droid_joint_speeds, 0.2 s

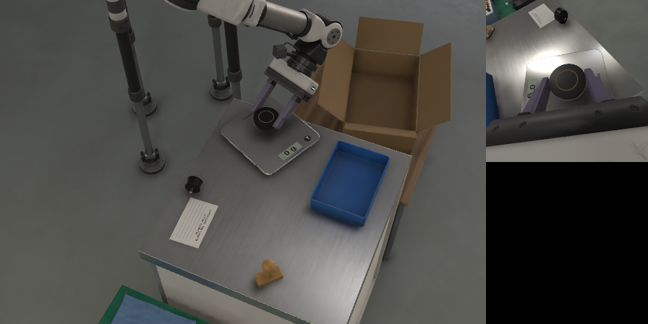R joints 6 108 -123 114 -102 105 -17, 664 133 789, 42 -69 -59, -85 -52 0, 57. Torso joints 561. Camera 1574 -100 1885, -58 11 -80, 23 97 -4

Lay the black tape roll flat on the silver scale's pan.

[-0.01, -0.02, -0.02, -0.01, -0.01, -0.01, 0.01, 0.52, 0.000]
